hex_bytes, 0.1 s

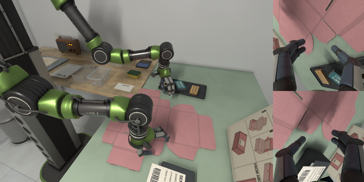R 58 518 335, 50 83 26, 73 -57 38, 69, tips 0 -44 146, 12 43 147, -12 43 147. L 159 520 686, 16 87 -47, -27 50 82, 70, tips 0 44 145, 12 -43 146, -12 -43 146. Base. Camera 588, -3 59 80, 100 4 0

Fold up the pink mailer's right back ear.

81F7BC86E7DA7FF7FF71E800800800800800800800800800819839886800800800715800800800800800800800800800800800800
